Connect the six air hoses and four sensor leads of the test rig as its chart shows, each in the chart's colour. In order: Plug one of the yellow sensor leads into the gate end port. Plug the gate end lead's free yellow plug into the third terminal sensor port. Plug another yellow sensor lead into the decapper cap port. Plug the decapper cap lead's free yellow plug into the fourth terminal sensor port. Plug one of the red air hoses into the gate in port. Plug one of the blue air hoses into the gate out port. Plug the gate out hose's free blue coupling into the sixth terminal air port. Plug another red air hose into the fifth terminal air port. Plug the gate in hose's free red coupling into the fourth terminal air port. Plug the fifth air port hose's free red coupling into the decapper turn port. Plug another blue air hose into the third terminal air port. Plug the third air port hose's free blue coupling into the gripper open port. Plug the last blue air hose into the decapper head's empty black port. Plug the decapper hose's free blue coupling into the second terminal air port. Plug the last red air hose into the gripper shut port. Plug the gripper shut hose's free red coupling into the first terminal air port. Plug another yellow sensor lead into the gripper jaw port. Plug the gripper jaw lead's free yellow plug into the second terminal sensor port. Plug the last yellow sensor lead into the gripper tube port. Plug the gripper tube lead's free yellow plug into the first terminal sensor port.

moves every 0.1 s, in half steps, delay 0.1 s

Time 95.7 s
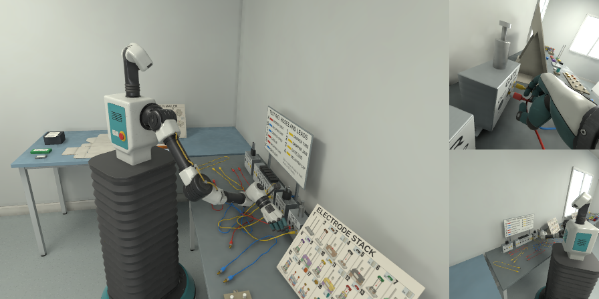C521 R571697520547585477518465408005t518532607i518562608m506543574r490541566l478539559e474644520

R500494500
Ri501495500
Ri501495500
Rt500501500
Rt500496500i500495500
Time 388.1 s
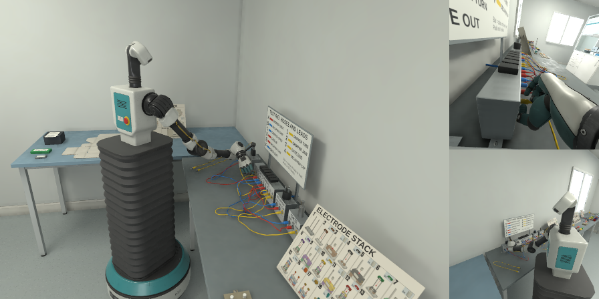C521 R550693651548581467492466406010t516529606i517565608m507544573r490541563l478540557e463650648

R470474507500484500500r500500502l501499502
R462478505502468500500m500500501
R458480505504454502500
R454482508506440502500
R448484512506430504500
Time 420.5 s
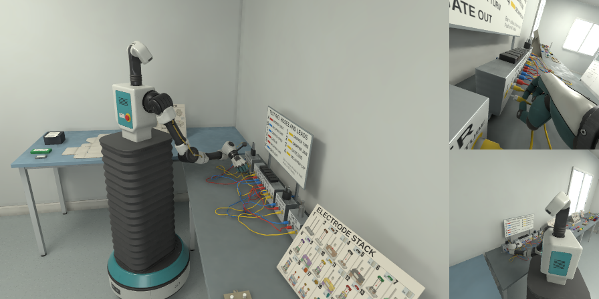C521 R543696656548584475515464408001t519534606i519554609m507545562r489544555l478542550e451660645

R510498504
R510496504
R508494502
R508492502
R508490502500504498500
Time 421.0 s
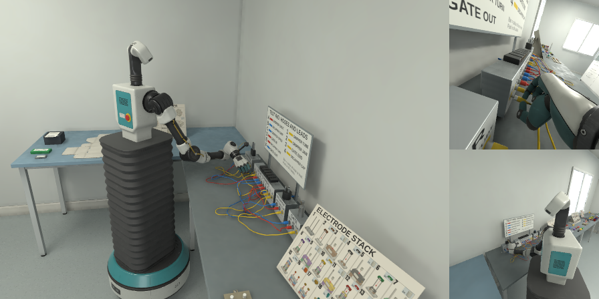C521 R545696657548584475515464408001t518534606i519554609m507545562r489544555l478542550e453659647

R510490504500508496500t500509495i503487490
R512490506500512494500t501511494i503485489
R514492505502512494500t502514492i504483486
R516492505502514494500t503516491i504481485
R516492505502512496500t504518489i505479483
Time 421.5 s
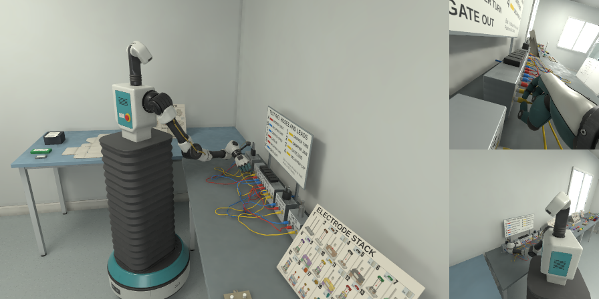C521 R547695657548583472506465407001t516534606i519554609m507545562r489544555l478542550e456656651

R512492506500508496500t504520487i505478480
R510492506t505520487
R510494506
R510494504t506520488
hold
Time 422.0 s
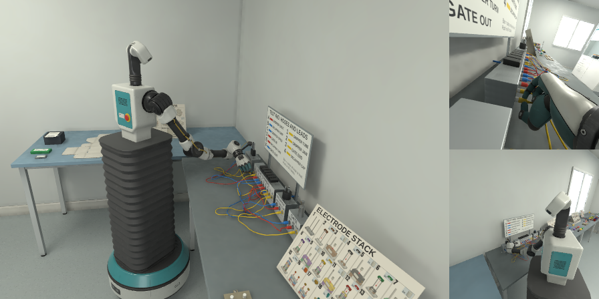C521 R547695658548582470502464407000t515535606i519555609m507545562r489544555l478542550e457655654

hold
R512492502
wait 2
R506494500500494502500
R502494498500486504500
R494496496500482506500
R490496494498484504500t505515492i504482486
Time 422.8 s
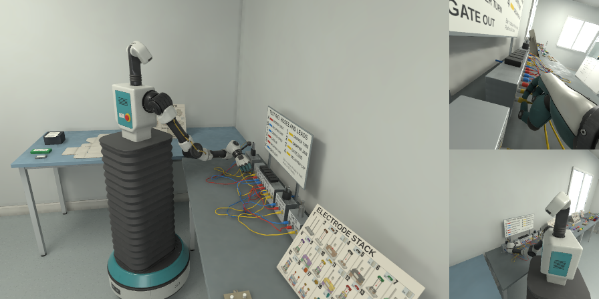C521 R547695657548584474510465407000t516534606i519554609m507545562r489544555l478542550e455657650

Rt501506497i501493496
R496494500t498499500i500501500
R498494500500500500500t498497500i500504500
Rt499495500i500506500
Rt500492501i499511499m500499505r500498504l500498504
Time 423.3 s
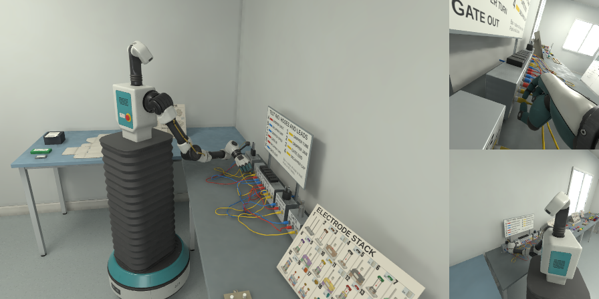C521 R547695657548584475515464408005t516531607i519557609m507545562r489544555l478542550e454658647

R498496500t501495500i499508499m500499506r500499503l501497504
R498492502t501500499i499504499m500500506r501498507l500498504
R496486504t502503499m500500506r500499503l501498503
R492478508m500499505r501497504l501498503
R486470508t501500500i500502500m500499505r500498503l501499503
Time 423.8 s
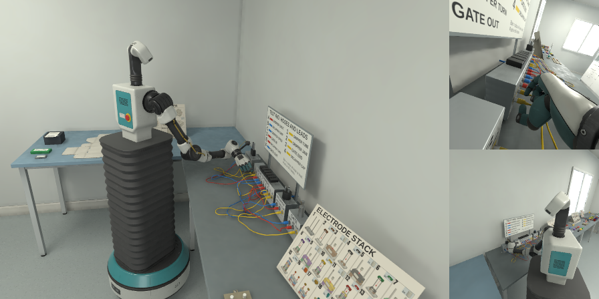C521 R547693658548584475515464408010t517529606i518565608m507544572r490540563l479538556e454658648

R478468507500498500500t500499500r500500504
R466466505500496500500i500501500r500500502
R454464502500488500500l500500501
R442458498500482500500r500500501l500500501
R428452489500476500500
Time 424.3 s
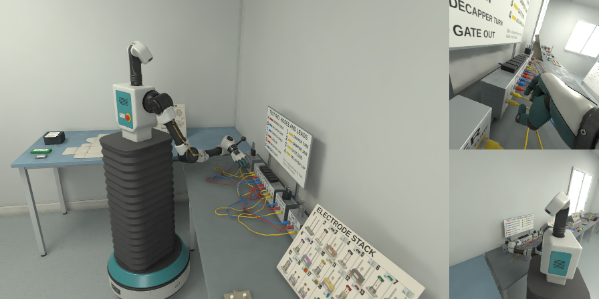C521 R539686659550584479521465409012t517528606i518566608m507544574r490540565l479538558e447662642

R419448481500472500500l500501501
R413448475500470500500
R417450475500470500500
R423454479500472500500
R433458482498476498500
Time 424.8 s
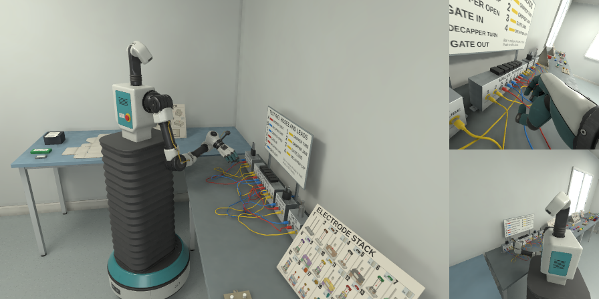C521 R518673654553584493544465417012t517528606i518566608m507544574r490540566l478539559e431665623

R445466486498484498500
R456474490500490500500
R472482495500494500500
R482488499
R492492500
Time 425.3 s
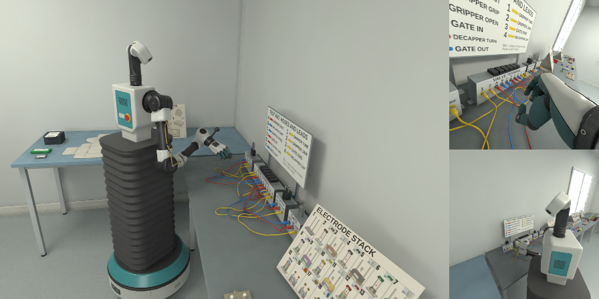C521 R510669651554584496549464421012t517528606i518566608m507544574r490540566l478539559e423665616

R496496502
R498496502
hold
hold
R498498502
hold
R498500504
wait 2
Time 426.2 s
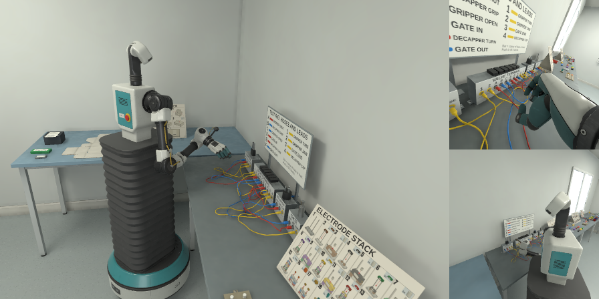C521 R509669651554584496549464421012t517528606i518566608m507544574r490540566l478539559e422665617

hold
hold
hold
hold
hold
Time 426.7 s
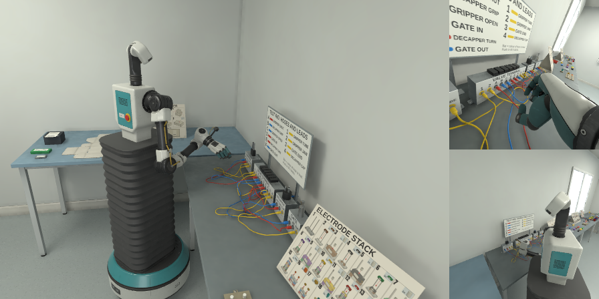C521 R509669651554584496549464421012t517528606i518566608m507544574r490540566l478539559e422665617

hold
hold
hold
hold
hold
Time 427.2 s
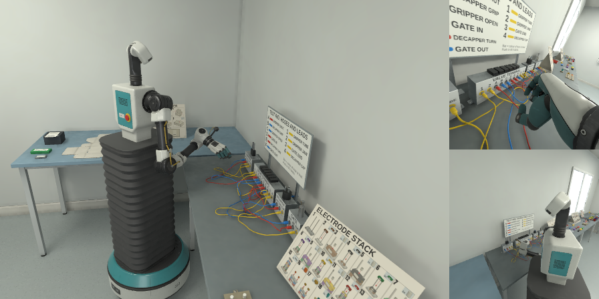C521 R509669651554584496549464421012t517528606i518566608m507544574r490540566l478539559e422665617

done
